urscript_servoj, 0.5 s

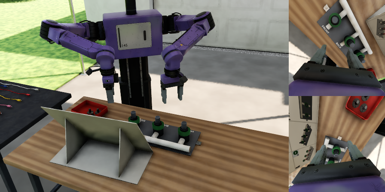R joints 114 41 61 104 -49 -88 -4, 493 -165 188, 0 0 -100, -100 7 0, 67. L joints 106 23 66 76 -44 -92 -97, 583 115 189, 0 0 -100, 15 -99 0, 67. Torso joints 832. Base. Camera 1610 -125 799, -87 9 -49, 14 99 -6
servoj([1.9900, 0.7239, 1.0677, 1.8198, -0.8606, -1.5404, -0.0712]) # right
rq_move(73) # right
servoj([1.8489, 0.4101, 1.1508, 1.3243, -0.7646, -1.6028, -1.6872]) # left
rq_move(73) # left
set_torso([0.832])
set_base([0.000, 0.000, 0.0000])

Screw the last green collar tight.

servoj([1.9905, 0.7259, 1.0669, 1.8200, -0.8604, -1.5408, -0.0728]) # right
servoj([1.8592, 0.4160, 1.1331, 1.3310, -0.7565, -1.5942, -1.6368]) # left
set_base([0.000, 0.000, -0.0003])
